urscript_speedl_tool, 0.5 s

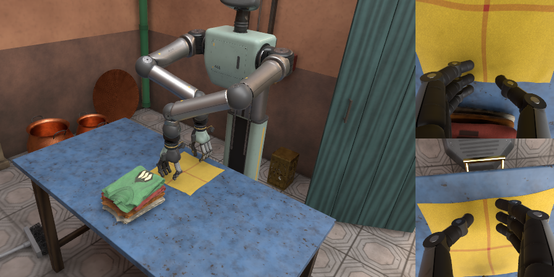R 13 876 1402, 3 100 -2, 78 -3 -63, 35, tips 0 -27 145, 23 25 146, 0 26 147, -23 25 147. L -115 875 1229, -2 100 2, 78 3 -62, 33, tips 0 26 145, 23 -25 146, 0 -24 146, -23 -25 146. Base. Camera 1716, 3 48 87, 100 -6 0

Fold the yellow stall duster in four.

speedl(in_tool([0.003, 0.006, 0.014, 0.00, 0.00, 0.00]), a=5) # right
rq_move(185) # right
set_thumb([0.000, 0.000, 0.000]) # right
set_index([0.000, 0.000, 0.000]) # right
set_middle([0.000, 0.000, 0.000]) # right
set_ring([0.000, 0.000, 0.000]) # right
speedl(in_tool([-0.002, 0.003, 0.014, 0.00, 0.00, 0.00]), a=5) # left
rq_move(187) # left
set_thumb([0.000, 0.000, 0.000]) # left
set_index([0.000, 0.000, 0.000]) # left
set_middle([0.000, 0.000, 0.000]) # left
set_ring([0.000, 0.000, 0.000]) # left
set_base([0.000, 0.000, 0.000])
